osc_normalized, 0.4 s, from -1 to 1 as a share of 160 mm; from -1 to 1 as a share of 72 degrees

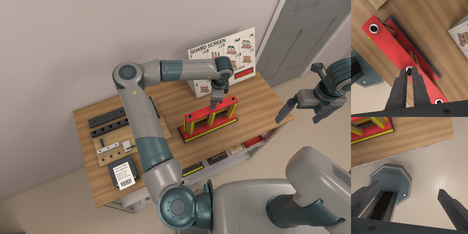R 380 -204 378, 0 0 -100, 0 -100 0, 128. L 538 77 226, 0 0 -100, 99 -13 0, 12. Base. Camera 24 229 1084, 46 3 -89, 1 -100 -3

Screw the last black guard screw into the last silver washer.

[0.000, 0.000, 0.000, 0.000, 0.000, 0.000, -1.00, 0.001, 0.002, -0.021, 0.000, 0.000, 0.000, 1.00, 0.000, 0.000, 0.000]
